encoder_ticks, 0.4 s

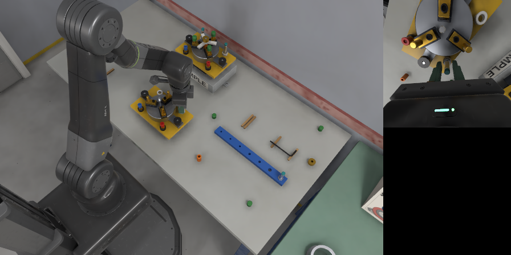R joints -12 33 104 0 42 -118, 466 22 81, 0 0 -100, 76 65 0, 26. Torso joints 487. Base. Camera 34 -464 1068, 35 35 -87, 69 -72 -1
1907,2427,3237,2044,2526,707,26,487,0,0,2048

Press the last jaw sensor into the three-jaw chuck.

1916,2371,3214,2045,2604,706,26,487,0,0,2048
